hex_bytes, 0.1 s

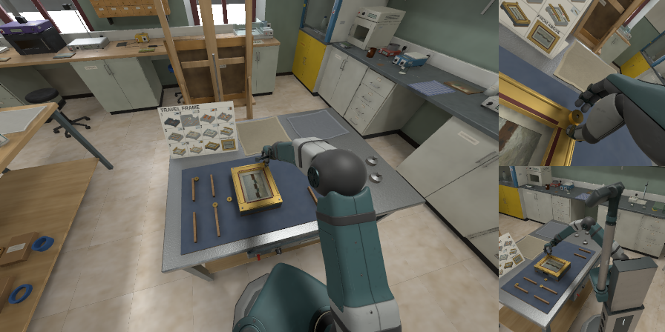R 85 683 583, -7 100 2, -7 -2 100, 35, tips 14 22 124, 24 72 125, 6 71 125. Base. Head 36 51. Camera 776, 0 78 63, 100 0 0

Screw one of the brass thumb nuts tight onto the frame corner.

8028007FC7F572E6DEA39800800800800800800800800800800800800800800
